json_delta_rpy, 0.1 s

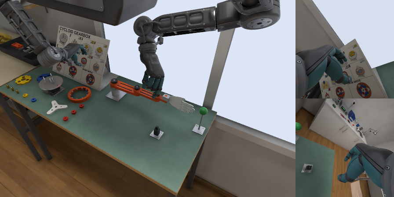R 125 -87 1082, -29 15 -95, -43 -91 -1, 33, tips 15 14 124, 15 80 126, 7 44 74, -10 40 66. L 221 398 1018, 50 15 -85, -81 -25 -53, 52, tips 15 -14 124, 24 -81 126, 7 -80 125, -10 -40 66. Base. Camera -370 -406 1555, 63 41 -66, 55 -84 0

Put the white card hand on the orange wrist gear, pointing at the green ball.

{"right": {"position": {"x": -2.4, "y": -0.7, "z": 1.0}, "rotation": {"roll": -0.1, "pitch": -0.5, "yaw": -0.8}, "grip": 0.34}}
